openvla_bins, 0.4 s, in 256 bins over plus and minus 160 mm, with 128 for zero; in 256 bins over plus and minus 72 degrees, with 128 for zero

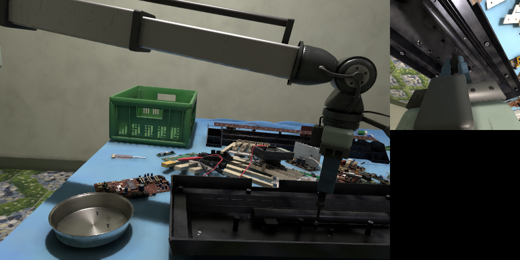R 267 109 577, -9 96 26, 48 -19 86, 18. Camera 342, 8 -96 -26

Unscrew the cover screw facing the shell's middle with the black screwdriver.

129 123 127 128 129 128 26
